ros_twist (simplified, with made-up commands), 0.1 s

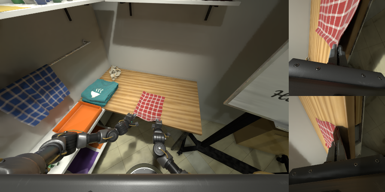R 510 -109 47, 85 -8 -51, -50 14 -85, 3. L 562 86 47, 78 -35 -51, -50 14 -85, 3. Base. Head 0 49. Camera 128 0 807, 66 0 -75, 0 -100 0

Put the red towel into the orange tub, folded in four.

right_twist: {linear: {x: 0.025, y: 0.005, z: 0.128}, angular: {x: 0.03, y: -0.04, z: 0.05}}
right_gripper: {position: 0.000}
left_twist: {linear: {x: 0.005, y: 0.008, z: 0.122}, angular: {x: 0.00, y: -0.05, z: 0.04}}
left_gripper: {position: 0.000}
cmd_vel: {linear: {x: 0.000, y: 0.000}, angular: {z: 0.00}}
head: {pan: 0.00, tilt: 0.00}
